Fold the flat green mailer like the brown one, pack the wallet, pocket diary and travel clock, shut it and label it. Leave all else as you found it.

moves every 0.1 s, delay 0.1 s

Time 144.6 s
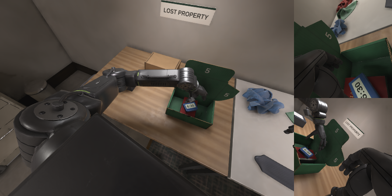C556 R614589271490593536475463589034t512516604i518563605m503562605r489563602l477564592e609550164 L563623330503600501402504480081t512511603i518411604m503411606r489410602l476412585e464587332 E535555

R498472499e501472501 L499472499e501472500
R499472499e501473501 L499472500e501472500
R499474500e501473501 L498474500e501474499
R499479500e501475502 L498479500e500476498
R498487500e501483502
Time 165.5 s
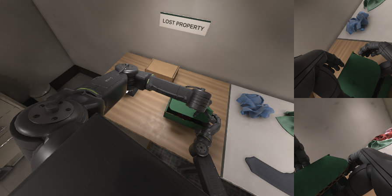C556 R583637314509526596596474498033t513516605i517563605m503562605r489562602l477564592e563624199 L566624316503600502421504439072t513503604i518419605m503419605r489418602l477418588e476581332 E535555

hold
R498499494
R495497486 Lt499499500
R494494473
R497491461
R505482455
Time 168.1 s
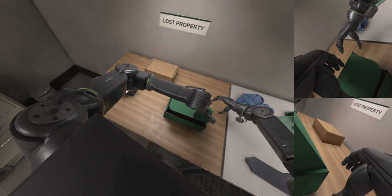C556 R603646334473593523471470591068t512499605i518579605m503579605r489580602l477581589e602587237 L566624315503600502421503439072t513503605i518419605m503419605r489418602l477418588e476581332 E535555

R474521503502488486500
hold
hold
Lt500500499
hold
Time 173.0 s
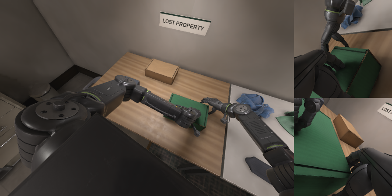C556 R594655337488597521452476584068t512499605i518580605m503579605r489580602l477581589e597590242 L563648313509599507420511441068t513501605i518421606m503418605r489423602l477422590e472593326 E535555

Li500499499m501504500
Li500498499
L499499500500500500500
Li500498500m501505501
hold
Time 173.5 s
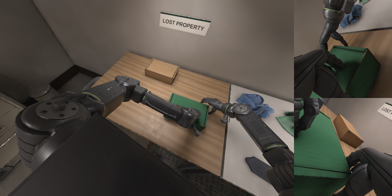C556 R594655337488597521452476584068t512499605i518580605m503579605r489580602l477581589e598590243 L564649313508599506420511440069t513501605i518420606m503418605r489423602l477422590e472593326 E535555

Li499500500m501505501
Li500501500
L499500499
R501496501 L499495499
R506490505 L499483499m500503500
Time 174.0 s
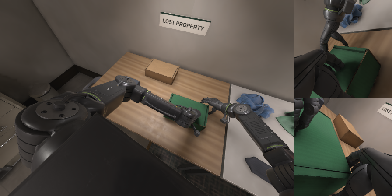C556 R594655337488597521452476584068t512499605i518580605m503579605r489580602l477581589e597590243 L563649313509599506420511440068t513501605i518419606m504420605r489423602l477422590e472593326 E535555

R510478506 L496468498500501500500m499500500r500499500
R511461503 L491454496500502499500t500501500m499496500r500495500l500496498
R512450491500501500500 L480448501500505499500t499502500i500499500e481474519
R513445473501503500500 L464450513501510497500e457466524
R513447455502504501500 L451454526501515497500l499497499
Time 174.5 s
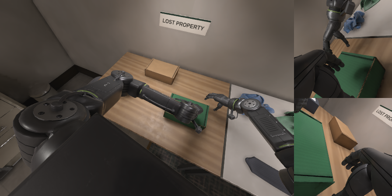C556 R598643337488597521452476584068t512499605i518580605m503579605r489580602l477581589e601585241 L560634313509599506419511443071t513502605i518419606m503419606r489418602l478420590e469589329 E535555

R513449443503506502500e540469432 L443457534501519497500
R512450436503506503500 L440458539500521498500
R513451433504507503500 L440459541499521499500
R513452432503507503500 L440459542499521499500
R514452432503507502500 L441459543499520499500
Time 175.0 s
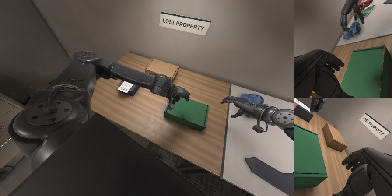C556 R604623315489596527460471587068t512499605i518580605m503579605r489580602l477581589e617573215 L538618327513599503407513466072t512503605i518418606m503419606r489418602l477418589e441571336 E535555

R514451433503506502500 L440459543500517497500
R514452433504506502500 L439459543501514495500
R514452433504506502500 L437460541502511492500
R514452434503507502500 L435461540503509488500
R513455438503506502500 L435463536503506485500
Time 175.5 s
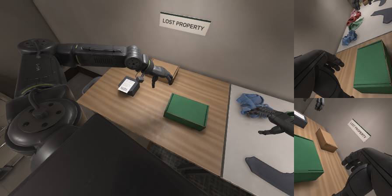C556 R610606292489594532468466588068t512499605i518580605m503579605r489580602l477581589e618560185 L517604342517599500402517486072t512503605i518418606m503419606r489418602l477418589e414555328 E535555

R511461447502505501500 L438467532504502484500
R508471461502504501500 L449473526503500485500
R505483477 L467484516502499490500
R503492489 L484492509
hold
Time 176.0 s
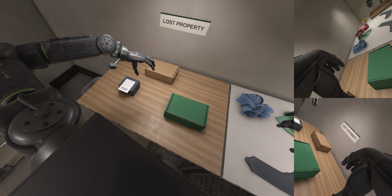C555 R614592273491593536475463589068t512499605i518580605m503579605r489580602l477581589e611550166 L496592354535593503407535492072t512503605i518418606m503419606r489418602l477418589e398550313 E535555

hold
hold
hold
hold
hold
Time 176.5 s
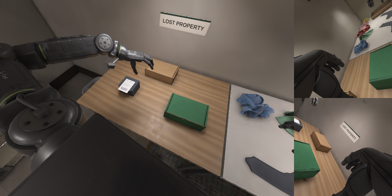C556 R614591272490593536475462589068t512499605i518580605m503579605r489580602l477581589e610549165 L495592355537593503408537491072t512503605i518418606m503419606r489418602l477418589e397550311 E535555

R500501499 L500499498
hold
hold
hold
L499500499
B499495508
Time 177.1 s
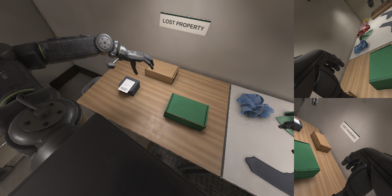C556 R614591272490593536475463589068t512499605i518580605m503579605r489580602l477581589e610549165 L495591354537593503407537491072t512503605i518418606m503419606r489418602l477418589e397550311 E535555

B497486524
B496475541
B495467554
B494462561
B494461564
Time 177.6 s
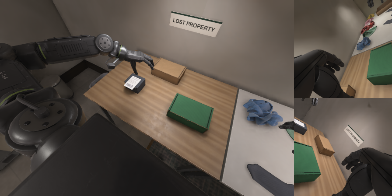C556 R615591272490593536475463589068t512499605i518580605m503579605r489580602l477581589e611549164 L495592354537593503408537491072t512503605i518418606m503419606r489418602l477418589e398550311 E535555

B494463560
B495469551
B496478538
B498488521
hold
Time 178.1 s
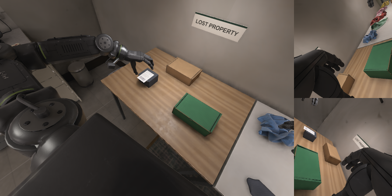C555 R614592273490593536475462589068t512499605i518580605m503579605r489580602l477581589e609549166 L495591355537593503407537491072t512503605i518418606m503419606r489418602l477418589e396550312 E535555

hold
hold
hold
hold
hold
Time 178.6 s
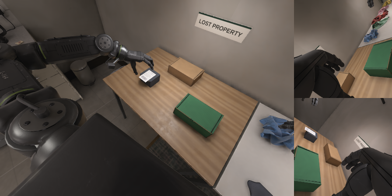C556 R615591272490593536475463589068t512499605i518580605m503579605r489580602l477581589e610549164 L495592354537593503408537491072t512503605i518418606m503419606r489418602l477418589e397550311 E535555

hold
hold
hold
L501514516504490494500t500497500i500504500m500504500r500505500l500504502
L504529532507481489500t500494500i500507500m500507500r500508500l500507503
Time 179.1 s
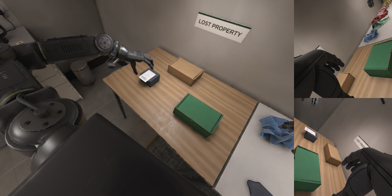C556 R614592272490593536475463589068t512499605i518580605m503579605r489580602l477581589e610549165 L495592354537593503407537491072t512503605i518418606m503419606r489418602l477418589e397550311 E535555

L505545541508472487500t500490500i500511500m500511500r500511500l500510503
L504556542507467489500t500490500i500511500m500511500r500507500l500506501
L500564538505466491500t500491500i500510500m500512500r500509500l500508500
L497568534504468492500t500491500m500505500r500505500l500504500
L491569530504473490500t500492500i500505500m500505500r500505500l500505500e525529521
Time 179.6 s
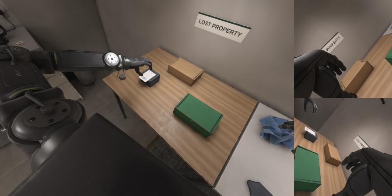C556 R614591272490593536475463589068t512499605i518580605m503579605r489580602l477581589e610549165 L497605368545587522419550469048t513492605i518431606m503431606r489429602l477428592e400554316 E535555

L485569529506477487500t500499499m500503499r500505500l500505500e527531520
L477566529510483484500t501494499i500507499m500505499
L472563529514489481500t500500499i500502500m500501500
L469556528516494480500t500494499i500503499m500501500
L471548523516498481500t499500500i500498500m500499500
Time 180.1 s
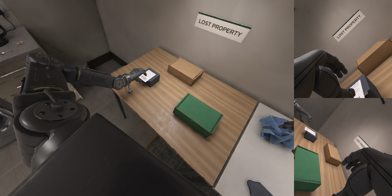C556 R614591272490593536475463589068t512499605i518580605m503579605r489580602l477581589e610549165 L491634384548575546445567449030t513483604i518441605m503440605r489438602l477436592e411566323 E535555

L479532514512501487500t500501501
Lt500502501
L495506501
hold
hold
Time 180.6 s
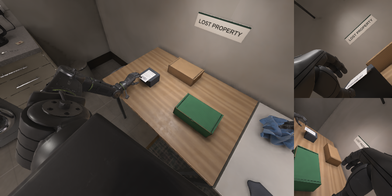C556 R614591272490593536475463589068t512499605i518580605m503579605r489580602l477581589e610549164 L484646390559558556458582460032t512483605i518439605m503439605r489438602l477436592e420580325 E535555

hold
L508504508
L517508516
L523509521
L523507521
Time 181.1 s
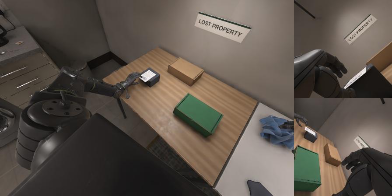C556 R614591272490593536475463589068t512499605i518580605m503579605r489580602l477581589e610549165 L486648392559558557459582460032t512483605i518439605m503439605r489438602l477436592e423582326 E535555

L516504514
L508501507
hold
L500499500t500496500i500502500m500503500r500503500l500503500
Lt500494500i500505500m500505500r500505500l500505500
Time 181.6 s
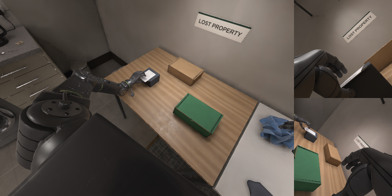C556 R614591272490593536475463589068t512499605i518580605m503579605r489580602l477581589e610549164 L491650398559558557459582460032t512483605i518439605m503439605r489438602l477436592e430586327 E535555

Lt500494500r500505500l500505500
Lt500495500i500505500m500505500r500505500l500505500
Lt500495500i500505500m500505500r500505500l500505500
Lt500496500i500505500m500505500r500505500l500505500
Lt500495500i500505500m500505500r500505500l500505500
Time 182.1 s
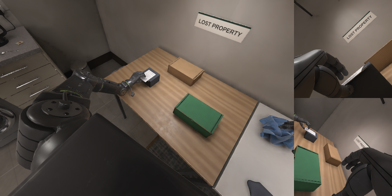C556 R614591272490593536475463589068t512499605i518580605m503579605r489580602l477581589e610549165 L492650398559558557459582460019t513476605i518445605m503445605r489444602l477443592e431586327 E535555

Lt500495500i500505500m500505500r500505500l500505500
Lt500495500i500505500m500505500r500505500l500505500
Lt500495500i500505500m500505500r500505500l500505500
Lt500495500i500505500m500505500r500505500l500505500
Lt500495500m500501500r500506500l500506500
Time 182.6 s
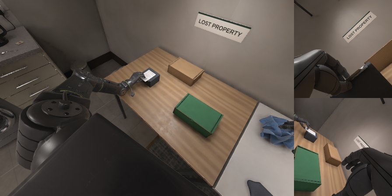C556 R614591272490593536475463589068t512499605i518580605m503579605r489580602l477581589e610549165 L492650398559558557459582460004t513469605i518452605m503453605r489452602l477451592e431586327 E535555

Lt501493497i499504498m500502498
Lt502486494i499507496m500504497r501503499
L499500499t502483492i499510495m500506497r501505498
L496498496r501505498
L493493492r501505498
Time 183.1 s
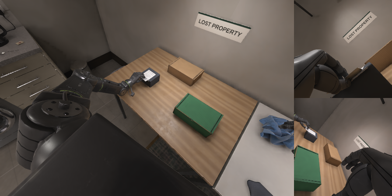C556 R614591272490593536475463589068t512499605i518580605m503579605r489580602l477581589e610549165 L492649398559557557459582460000t513464604i517454605m503454605r489456603l477457592e430586327 E535555

L486484486t502486494
L480474481r501506497
L478466479r501505498
L479461480t501489495i499510496r500501500e464465493
L482457482
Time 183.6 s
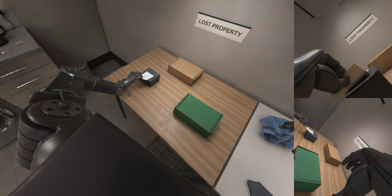C556 R614591272490593536475462589068t512499605i518580605m503579605r489580602l477581589e610549164 L487644394558558557459582460000t513463603i517454605m503455605r490460601l477457592e421579325 E535555

L485454484
L488452487
L490455489
L494467493
L497481496
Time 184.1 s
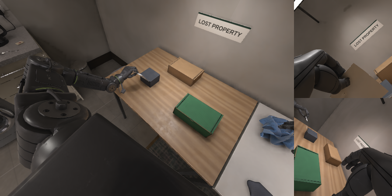C556 R614592272490593536475463589068t512499605i518580605m503579605r489580602l477581589e610549165 L481626388558558557458582460000t513463603i516455605m503455605r490460601l477457592e407565321 E535555

hold
hold
Lt500488495r500501500
hold
hold
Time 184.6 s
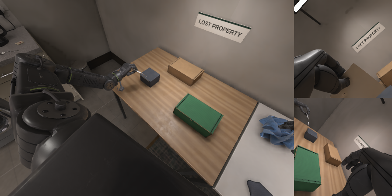C556 R614592272490593536475463589068t512499605i518580605m503579605r489580602l477581589e610549165 L480621387559558557458582460000t513463603i516455605m503455605r490460601l477457592e405562319 E535555

hold
L502486483495504507500
L505472466489508515500
L507457454486513522500
L508452451485515524500
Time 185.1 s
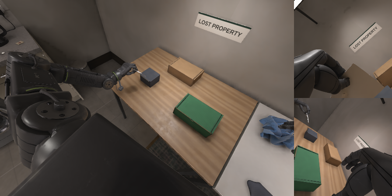C556 R614592272490593536475463589068t512499605i518580605m503579605r489580602l477581589e610549164 L480619385558561554455579458000t513463603i516455605m503455605r490461601l477457592e402558316 E535555

L507457460487515521500
L506467472491512516500
Re500501501 L504475483493510512500t499489495e495479492
L503479488495508509500e503470500
L503481490496507508500
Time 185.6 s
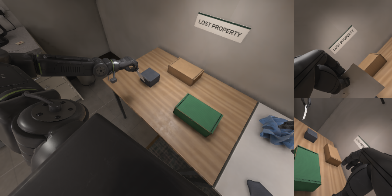C555 R615592272490593536475462589068t512499605i518580605m503579605r489580602l477581589e610549165 L483604370545583533429556457000t513463603i516455605m503455605r490461601l477457592e393547307 E535555

L506481488496508508500
L512478485496513508500
L520475480494520509500e541427519
L529477475494526508500e551431522
L535485470494531506500
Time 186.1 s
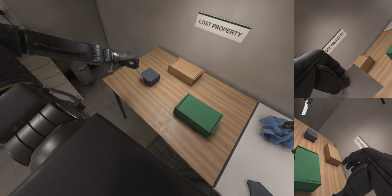C555 R615591272490593536475463589068t512499605i518580605m503579605r489580602l477581589e610549165 L485595365538590522417543465000t512463603i516455605m503455605r490461601l477457592e400526309 E535555

L532493471494528503500
L521498479496519501500
hold
hold
hold
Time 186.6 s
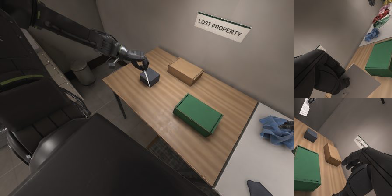C556 R614592272490593536475463589068t512499605i518580605m503579605r489580602l477581589e610549165 L495591355537593505408537490000t512463603i516455605m503455605r490461601l477457592e414512316 E535555

hold
hold
hold
hold
L499499500
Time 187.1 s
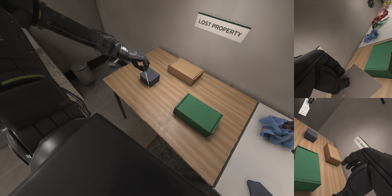C556 R614592272490593536475463589068t512499605i518580605m503579605r489580602l477581589e610549165 L495591355537593504408537491000t512463603i516455605m503455605r490461601l477457592e415512316 E535555

hold
hold
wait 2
B498498492
B494495478
Lt499489496i501510496 B490491463
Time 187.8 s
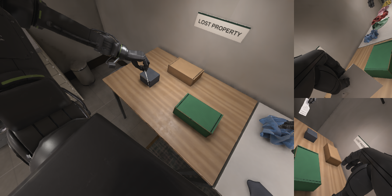C556 R614591272490593536475463589068t512499605i518580605m503579605r489580602l477581589e610549164 L495591355537593503408537491000t512463603i516455605m503455605r490461601l477457592e415512316 E535555

B487488450
B484485440
Li499508497m501505497l500501500 B482484433
B481484432
B482485434
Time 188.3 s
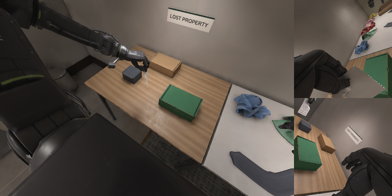C556 R614591272490593536475463589068t512499605i518580605m503579605r489580602l477581589e608549160 L495591355537593504408537491000t512464604i519456605m503455605r490461601l477457592e417512317 E535555

B484486441
B488489452
B491492466
B495496481
hold
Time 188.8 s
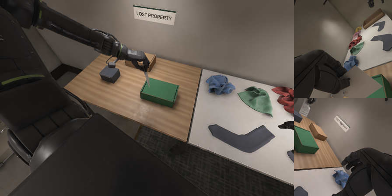C555 R614592273490593536475462589068t512499605i518580605m503579605r489580602l477581589e610549166 L495591356537593504408537491000t512464604i518456605m503455605r490461601l477458592e415512318 E535555

hold
hold
hold
hold
Lt500488495r500501500
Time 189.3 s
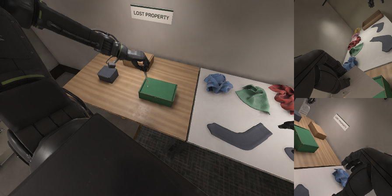C556 R614592272490593536475463589068t512499605i518580605m503579605r489580602l477581589e610549164 L495591355537593503408537491000t512464604i518456605m503455605r490461601l477458592e415512316 E535555

hold
hold
hold
L502499500502487498500
L505499500503475495500
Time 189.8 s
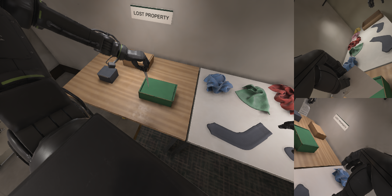C556 R614592272490593536475463589068t512499605i518580605m503579605r489580602l477581589e610549165 L495591355537593504408537491000t512464604i518456605m503455605r490462601l477458592e415512316 E535555

L509502503504466493500
L514507506504464491500
L522514510504465489500
L532518515506466487500
L538524521510466484500t501488495i499509496e524603518
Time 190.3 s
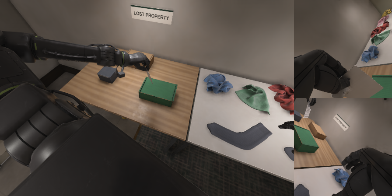C555 R615591272490593536475462589068t512499605i518580605m503579605r489580602l477581589e611549165 L498594359539589523422546457000t512464604i518456605m503455605r490462601l477458592e398541312 E535555

L538530524514466482500
L534539524517465482500
L529546522520465483500
L525552518521467486500
L521553512520471490500e565589465
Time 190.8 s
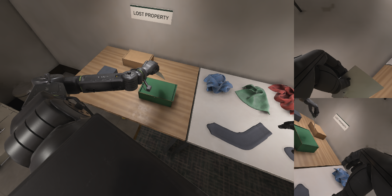C556 R614592272490593536475463589068t512499605i518580605m503579605r489580602l477581589e610549165 L512607369539573556459568440000t512464604i519456605m504455605r490462601l477458592e411585315 E535555

L515540505515480494500
hold
L503510499
hold
hold
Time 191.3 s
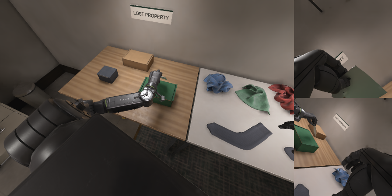C556 R614592272490593536475462589068t512499605i518580605m503579605r489580602l477581589e609549165 L518620373528558577481582446000t512464604i519456605m504455605r490462601l477458592e428608306 E535555

hold
L502509499500497500500
L505518498500494500500t502488495r500499500
L505526497501494500500
L503529496
